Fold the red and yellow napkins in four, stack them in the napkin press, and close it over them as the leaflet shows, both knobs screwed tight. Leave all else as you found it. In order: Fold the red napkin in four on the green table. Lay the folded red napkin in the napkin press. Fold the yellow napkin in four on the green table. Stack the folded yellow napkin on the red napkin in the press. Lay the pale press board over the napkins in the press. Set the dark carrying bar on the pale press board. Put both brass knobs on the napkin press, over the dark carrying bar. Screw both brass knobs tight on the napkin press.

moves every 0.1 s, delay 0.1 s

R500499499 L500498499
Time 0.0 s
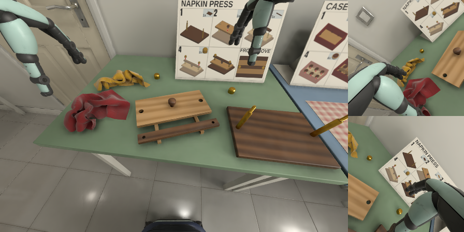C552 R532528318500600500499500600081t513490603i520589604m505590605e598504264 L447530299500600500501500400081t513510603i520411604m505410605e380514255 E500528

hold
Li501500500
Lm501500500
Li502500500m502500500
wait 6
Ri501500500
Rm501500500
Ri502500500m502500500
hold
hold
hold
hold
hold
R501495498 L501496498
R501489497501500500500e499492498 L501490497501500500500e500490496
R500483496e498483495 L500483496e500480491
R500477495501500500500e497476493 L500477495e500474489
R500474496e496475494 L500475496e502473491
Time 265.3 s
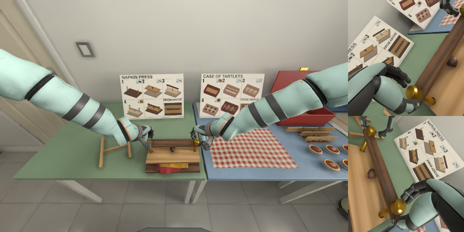C542 R523613333501600500432500574034t513516604i520562605m505562605e582515292 L465613333501600501497501400034t512484604i520437605m505437605e418513295 E500534

R500498500500445501500t500502500i500498500m500498500 L500500499499446500500t501498500i500502500m500503500e523519516
R500498499500444500500t500504500i500496500m500496500e482505510 L500500498500445500500t501496500i500504500m500505500
R501498499500445500500m500496500e493519513 L501499498500446501500i500504500
R503499498499452500500t500504500i500496500m500496500e499526514 L502499498499453501500t501501500i500504500m500505500e565485494
R504499499499462499500t500504500i500496500m500496500e500526512 L503499499500462500500t501501500i500504500m500505500e565483487
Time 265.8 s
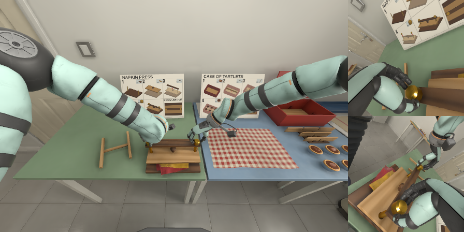C542 R523613333499600500402499482027t513519604i520559605m505558605e577520296 L465614332499600499582500442028t512483604i520441605m505442605e441514298 E500534

R503499499500475499500i499500500m500501500e499519508 L503496501501474499500i500504500m500505500e543492490
R501499499500487500500t500503501i499500500 L501497500501486499500i500504500m500505500e520498495
R501499499500498500500t500503500e503506501 L500498499501498500500i500504500m500505500
R500499499500509500500t500504500m501499500e508504499 L501499499500508500500i500504500m500505500
R501499499501525500500t500505500 L501498499500524500500i500504500m500500499
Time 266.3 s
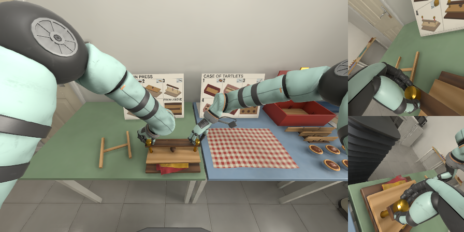C542 R523613333500600499407500464025t513524604i520561606m505561605e578525298 L465613332500600501591500460024t513485604i520447605m506448606e453510294 E500534

R501499499501539500500 L501499499500539500500i500504500m500499499
R500499498500549500500t500504500 L501500498499549500500t500494500i500501500m500504499e453502506
R499498499500554500500t501504498i500496499m500496498 L501499498499553500500t501488498i499504498m500507498e422520512
R499498500500555500500t502510496i499493498m499493497 L500499499500554499500t501483496i499508496m499511496e408533508
R499498500500554500500t502515494i499490498m499491497 L499499499501554499500i499509497
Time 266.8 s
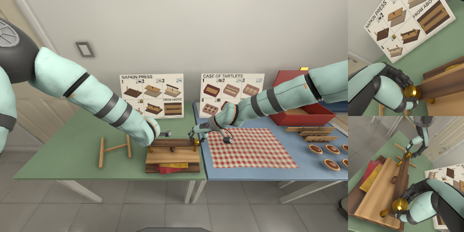C542 R523613333500600499414500551022t512525604i520560605m505558604e580514292 L466613332499600499525499403020t513480604i520447605m505448606e422515296 E500534

R500498499501554500500t503517494m500495499e478487501 L499499499501554499500
R501497499501555500500i499493499e483501506 L499498498500555500500t500486496m500508497
R501498499500555499500e489512511 L499498499500555500500
R501498499500555499500e489521515 L500499499500555499500
R501498499500554499500i498491498e474513514 L500498500500555499500
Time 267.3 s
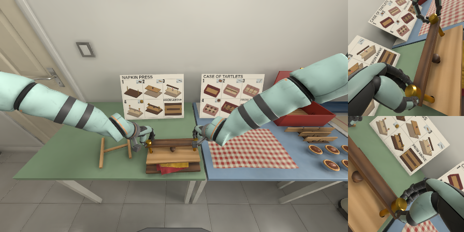C542 R523613333499600500491500600020t513526604i521560606m506557605e574513294 L466614332499600500436500423019t514479604i521446605m505448606e404518291 E500534

R502498499500554499500 L500498500500555500500e534486508
R502498500500554499500 L499498500500555500500e523504512
R501498499500554499500 L498498499500554501500e508520514
R502498499500549499500t500516495i499492498m500499500e446494495 L497498499500548501500t499488497i498510497m500510495e501527513
R502498499500542499500e445492489 L497498500500541501500e500528512
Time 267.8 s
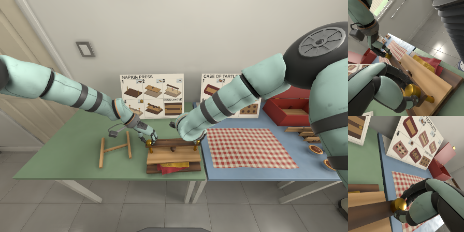C542 R523613332500600499585500552019t514525604i520558605m506555604e546513297 L466613332501600501403501524019t514477603i521445606m505446606e414520296 E500534

R502497500501528500500i499494499m500497499e462497491 L497498500500527501500
R501497501501515500500t502515495i499495499m500496499 L498498501500514501500e501514506
R501498501501506500500i500497500 L500498500500506501500
Rt501504499i500497499m499497499
R501499499500500500500i500497499m499497499
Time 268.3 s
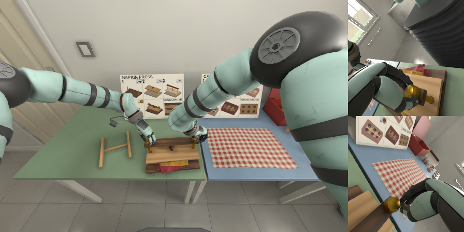C542 R523613333500600500597500526000t514542599i519551604m505551603e535512294 L465614332500600500413500550019t513479604i521447605m506448605e413526299 E500534

Rt501502500 Lt500490498i498507498m499508497
Ri500498500m500498500 Lt500492498i499506498
Rt499487505i501505502m501505503
Rt499492505i501500502m501500503 Lt500491498m499507497
Ri500499501 Li499505499m500506498
Rt500500501i500496500m500496500
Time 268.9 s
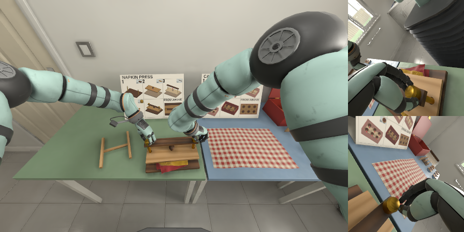C542 R523613333500600500597500526004t513536603i520553605m505552605e536512294 L465614332500600500413500550020t512481604i521448605m505449605e414526299 E500534

Rt500502501i500494500m500494500
R501497499t501494500i500501500m500501500 Lt501492499i499504499m500504499
R501486498t501485500i500507500m500508500 L501499498500499500500t500497499i500501499m500502499
R500477498500499500500t501479499i500513500m500515500 L501499498500497500500t500501500i500499500m500499500e495505500
R496481506500494500500t500481500i500514500m500515500 L499498498500494500500t500501500i500498500e491506499
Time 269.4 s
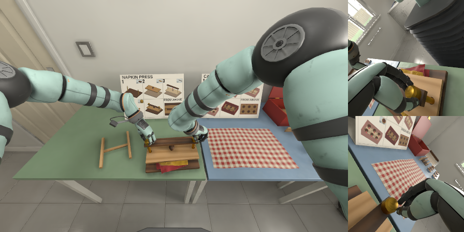C542 R523611333500600500597500526006t513531605i520550605m506550605e536511293 L465614332500600500413500549020t512481604i521447605m506449606e414525298 E500534

R491491513500487500500t500489500i500510500 L498498499500488500500t500501500i500498500m500498500
R493497510500475500500t500496500 L499499499500471500500t500502500i500497500m500498500
R499499503500463500500 L500499499501454500500t500505500i500493500m500493499
R501498499500458500500 L501498498501447500500t500504500i500492500m499489499
R501498497500457500500e541499504 L501497498500446500500t500501500m499491499
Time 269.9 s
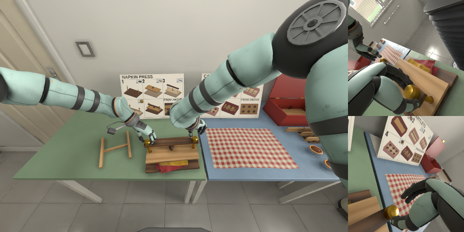C542 R521606337501600500575499566038t513514604i520564605m506564605e545506292 L465614332499600500400500497031t512485604i521442605m506443605e406519292 E500534

R501499498500456501500e560514510 L502497499500446500500t501498500m500496500
R502500500500456501500e565520508 L502498500500445500500i499499500
R503500501500457501500 L501499501501446500500m500501500e527485502
R501499500500457501500 L500499500501446500500e519498506
R500498499500458500500 L499499499501446501500e513510511
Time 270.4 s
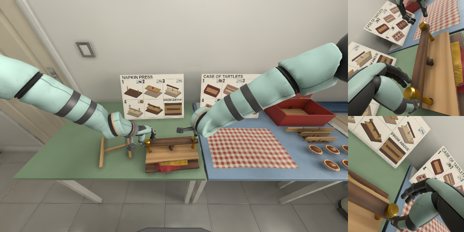C542 R520606337501600500501500600038t513514604i520564605m506564605e574513294 L465613333501600500453500412035t513484604i520437605m505437605e416510292 E500534

R500498499500458500500 L499499498500446501500e513519515
R500499499499457501500 L499500498500446500500e518520516
R501500499499459501500e506497495 L500499498500450501500e529512514
R501499500500475501500 L502499498500469501500
R501497501501492501500
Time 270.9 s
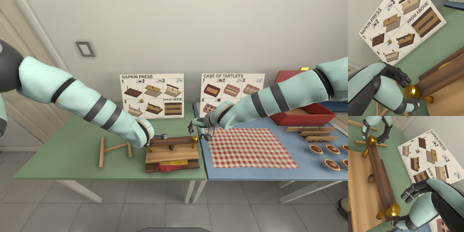C542 R521606337501600500431501572038t513514604i520564605m506564605e583513290 L464613332499600500545500411035t513484604i520437605m505437605e426516298 E500534

hold
hold
hold
hold
hold
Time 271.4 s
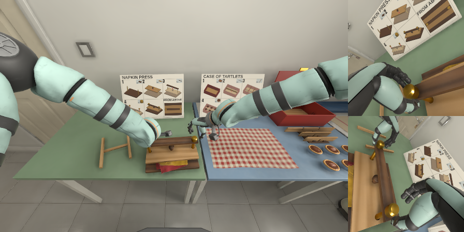C542 R521606337500600500429500570038t513514604i520564605m506564605e583513290 L465614332499600500549501413035t513484604i520437605m505437605e427516298 E500534

L501498500
hold
hold
hold
R498509499 L498499499
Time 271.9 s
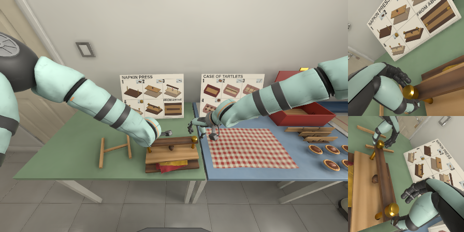C542 R521606337500600500429500570038t513514604i520564605m506564605e583513290 L465613332499600500548501413035t513484604i520437605m505437605e427516298 E500534

R496518499t500503500i500497500m500497500 L497500499t500498500i500503500m500502500
R497517499t500505500i500495500m500495500 Lt500496500i500505500m500505500
R499510499t500505500i500494500m500495500
R500504498t500504500i500494500m500495500 Lt500496500i500505500m500505500
R500500498t500504500i500494500m500495500 Lt500497500i500505500m500505500
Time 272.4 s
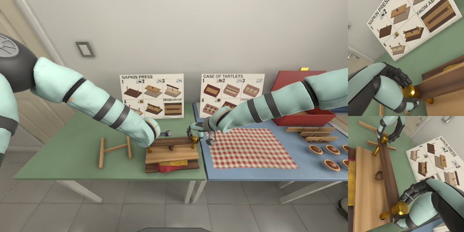C542 R520613337500600500429500570029t513518604i520559605m506560605e585521293 L464614332499600500548500413027t513481604i520442605m505441605e426516298 E500534

Rt500504500i500494500m500495500 Lt500497500i500505500m500505500
Ri500494500m500495500 Lt500496500i500501500m501500500
R500500499t499500500i500498500m500499500 L500500498t500496499i500503499m500502499
R500501499500501500500t500510498i499495498m500495498 L500501498t501486496i499507497m500507497
R500501498500504500500t501520494i498490496m499491496 L500501499500506500500t502477492i498513496m499512495
R500501498500507500500t503527490i498487495m499488494 L500500499500513500500t502476491i498514496m499513495
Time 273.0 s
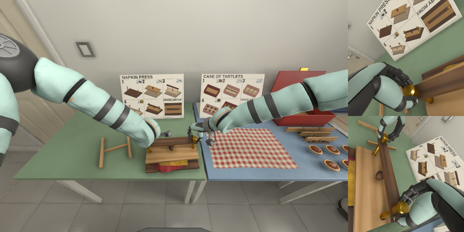C542 R520614337500600500430500571021t513521604i520554605m506555605e586523294 L464614332499600500547501412020t514477604i520445605m505444605e426517298 E500534

R500500499500512500500 L500500498500523500500e469513499
R501499499500518500500i498486496m500487495 L499500498499532500500t501476491
R500499499500520500500 L499500499499536500500i498514495m500513495
R500500499501519500500 L499500499500537500500
R500500499500518500500i496487495m499486494 L499500499500533499500
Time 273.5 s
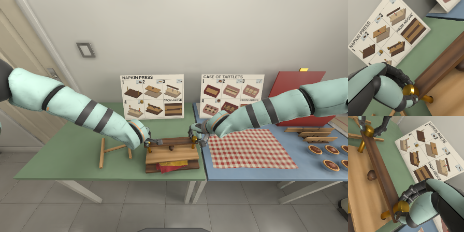C542 R520614337500600500453500588018t512523604i522552606m506555605e587527295 L465615333499600500497500400018t514477604i520446605m505445605e407522295 E500534

R501499499500515500500 L499500499500528499500
R501500499500513500500 L500500499500525500500
R501500499500512499500 L500500499500522500500
R501499499500509499500 L500499498500517500500t497476491m500510496
R501499499500506500500 L501499498500513500500
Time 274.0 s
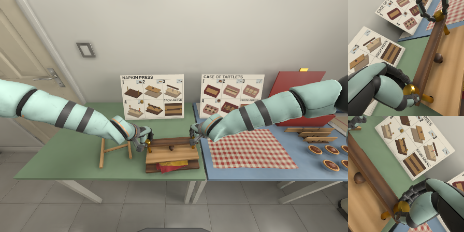C542 R520614337500600500478500597018t512523604i520553605m506555605e584528297 L464615333500600500451500413018t518477604i520445605m505446605e400523291 E500534

R501500498500504500500 L501500498500508500500t494476491
hold
hold
R501499499500507500500 Lt493476491
R501499499500515500500
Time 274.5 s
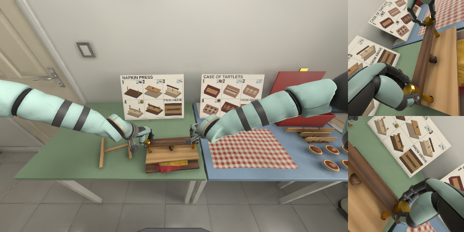C542 R520614337501600501482499598018t512523604i520553605m506555605e583528297 L464615333500600500443500418018t518477604i519445605m504446605e399523291 E500534

R501500498500519500500e480497506 Lt492476491
R501500498500522500500
R501499498500521500500
R501499498500518500500 Lt491476491
R501500498500514500500
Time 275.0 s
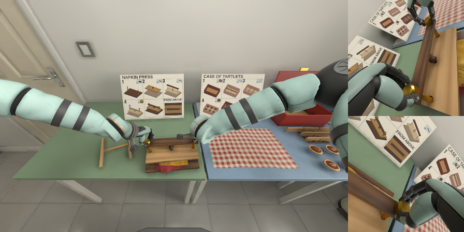C542 R520614337500600501518499598018t513523604i520553605m506555605e574525300 L464614332500600500443500418018t518477604i519445605m504446605e400522290 E500534

R501500498500511500500
R501499498499506500500 Lt490476490
hold
hold
R501499498500500500500 L501499498t498477491
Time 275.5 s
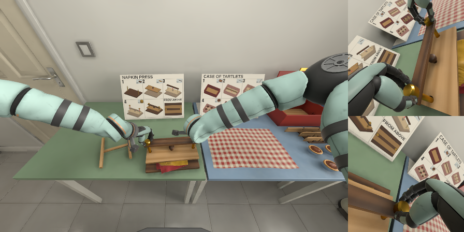C542 R520614337500600500534500594018t513523604i520553605m506555605e570524301 L464614332500600500443500418018t510477604i519445605m504446605e400522290 E500534

hold
R501500498500501500500
R501500498500506500500
R501499498500512500500
R501499498500516500500
R501499498500518500500 Lt500477491
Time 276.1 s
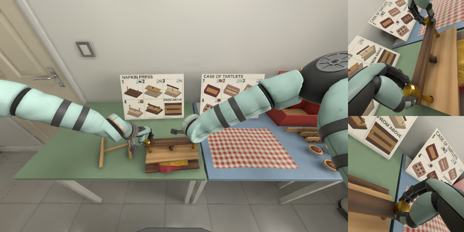C542 R520614337500600501543499590018t513523604i520553605m506555605e567524301 L464614332500600500443500418018t510476604i520445605m504446605e399522290 E500534

R501499498499515500500t504525491
R501499498500512500500
R501499499500507500500
hold
Lt501477491
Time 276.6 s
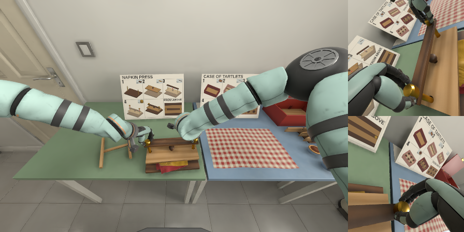C542 R520614337500600500564499577018t512523604i520553605m506555605e560523302 L464614332500600500443500418018t510476604i520445605m505446605e399522290 E500534

hold
R500499499500501500500
R500499499500508500500
R500499499500515500500
R500499499500521500500t506526490e479499500 Lt502477491
R500500499500524500500e465490495
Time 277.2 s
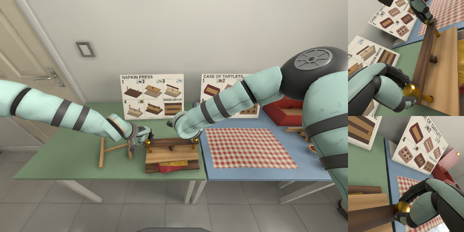C542 R520614337500600500575500566018t511523604i520552605m506555605e554522302 L464614332500600500443500418018t510477604i520445605m505446605e399522290 E500534

R500500499500522500500e460485491
R500499499501519500500e463490491
R500499499501516500500e474495493
R500499499500512500500e482500496
R501499500500507500500t510525490i499488496m498485494 Lt503476491
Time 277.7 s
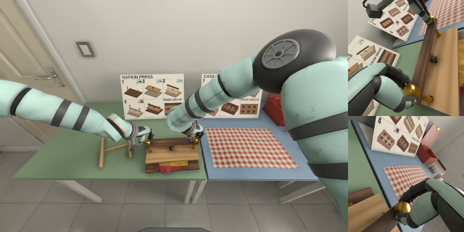C542 R520614337500600500593499537018t510523604i519552605m506556605e540517298 L464614332500600500443500418018t511477604i520445605m505447604e400522290 E500534

hold
hold
R501499499500499500500t508520494i498492498m499489496
R501498499500497500500t502507499i499497499m500496499
R501497498500494500500t499499500i499500500m501500500
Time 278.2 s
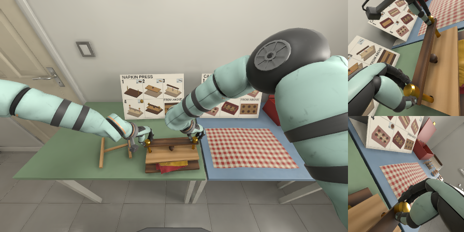C542 R520614337501600500594499533018t510523604i521551605m505556605e537516297 L464614332500600500443500418018t511477604i520445605m505447604e399522290 E500534

R502497496500489501500t499499500i500501500m501501500
R502497497500473500500t499499499i500502499m500502499
R502497498500458500500t499498499i500502499m500502499 Lt504476491
R501498498500452500500t499496500i500507500m500505500e538497503
R501499498500453500500t501495500i500509500m500505500e556508507
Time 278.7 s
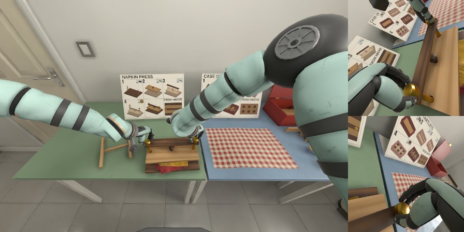C542 R520613336501600500574499567025t510519604i521554605m505558605e544512296 L465614332500600500443500418018t511477604i520445605m505447604e400522290 E500534

R501499498500471501500t502496500e545514507 Lt503479493i498513496m500507498
R502499499500490501500t503499500i499504500 Lt503483495i498511497m500505499
Lt503480494i498512496m500506498
Lt504478492i498513496m500507497
Rt501503500i500498500m500498500 Lt504475491i498515495m500509496
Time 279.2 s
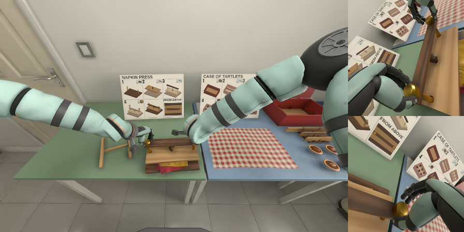C542 R520613336500600500537500593035t512515604i520563605m505563605e560515298 L464614332500600500443500418019t512477604i519445605m505447605e399522290 E500534

R501498498t500505500i500496500m500496500
Ri500496500m500496500 Lt503482494i499512496m500505498
R501499498t500504500i500496500m500496500
Ri500496500m500496500 Lt503483494i499511496
Rt500503500i500496500m500496500
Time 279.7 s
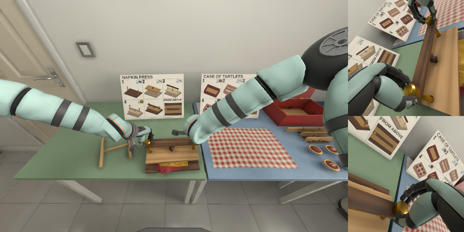C542 R520613336500600500537500593026t513520604i520559605m505559605e560515298 L464614332500600500443500418018t512477604i520445605m505447605e399522290 E500534

Rt500498500i500496500m500496500
R501500499i500496500m500501500
R501501499t501508498i499497499m500496498
R500501499500504500500t502519495i499493498m499492497
R500500498500510500500t502520495i499493498m499491497
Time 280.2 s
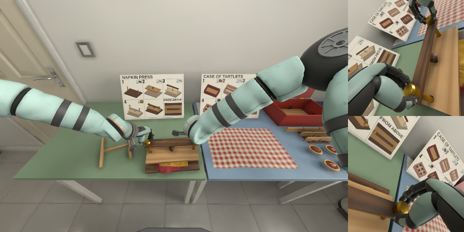C542 R520614336500600500539500592020t513522604i520554605m505555604e559516298 L464614332500600500443500418019t512477604i520445605m505447605e399522290 E500534

R500499499500516500500t502517496i499493498
R501499499500521500500t502519494i499491497m500490496
R501499499500524500500t504521493i498490497m500488496
R501499499500524500500t506524491i498490496m500487494 Lt503482494i498512496
R501499499500522500500i498491497 Lt503479493i498513496m500507497
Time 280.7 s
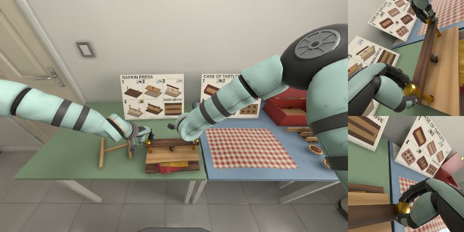C542 R520614336500600500571500570019t508523604i520552604m506556605e550515298 L464614332500600500443500418018t512477604i520445605m505447605e400522290 E500534

R501499499500518500500t510524491 Lt504477492i498515496m500508497
R501499499501515499500 Lt504476491i498515495m500509496
R501499499501512500500t513524491m498486494
R501498499500506500500 Li497516494
hold
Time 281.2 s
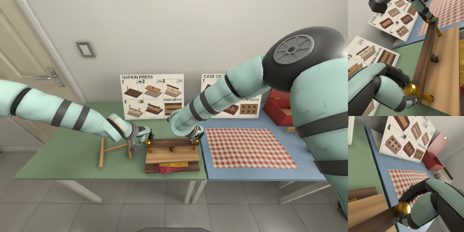C542 R520614336500600501586499551018t506523603i520551604m507557605e544516298 L464614332500600500443500418018t513477604i520445605m505447605e400522290 E500534

R501499499500501500500t515525491m498485494
hold
Rt512519494i498494498m499489496 Lt503481494i499512496m500507497
Rt504507499i499498499m500496499 Lt501494498i500504499m500502499
R501498500t499500500i500501500m501501500 Lt500501500i500499500m500499500
Rt500499500i500501500m501501500 Lt500501500i499499500m500499500
Rt501499500i500502500m501502500 Lt500502500i499498500m500498500
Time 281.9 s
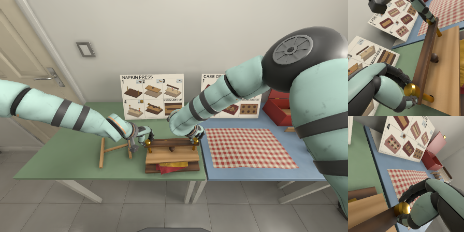C542 R520614336501600500586499551021t505521604i520552604m506558605e544516298 L464614332500600500443500418021t512478604i520444605m506445605e399522290 E500534

Rt501498500i500503500m500502500 Lt500502500i499498500m500498500
Rt502495500i500507500m500506500 Lt500505500i500495500m500493500
Rt505488500i500514501m499511500 L501498499t500510500i500490500m500488500
Rt506489501i500513501 Lt500510501i501489500m500488501
Rt505493501
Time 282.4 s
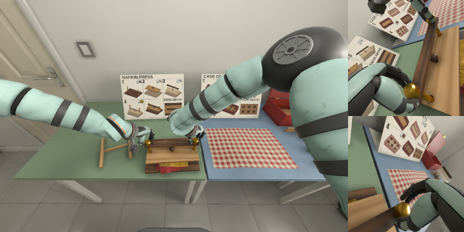C542 R520614336501600500586499550043t509511604i521565605m506568605e544516298 L464614332500600500443500418040t512487604i520434606m506434605e400522290 E500534

Ri500504500 Lm500496500
Rt502500500 Li500499500
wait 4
R501498499 L501498499
hold
R501497498 L500497499
hold
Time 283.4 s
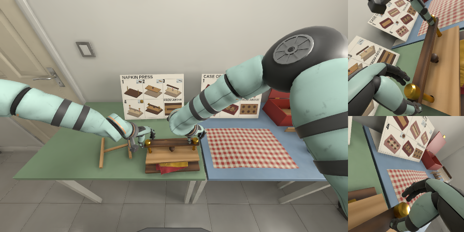C542 R520614336501600500586499550048t512509604i521569605m505570605e544516298 L464614332500600500443500418048t512491605i520430605m506430605e400522290 E500534

R501495499 L501495499
R501482499500499500500 L501481498
R503469498500497500500 L499469498
R511471495500489500500 L494471496500499500500e496480485
R518480492500481500500 L488479493e487491484
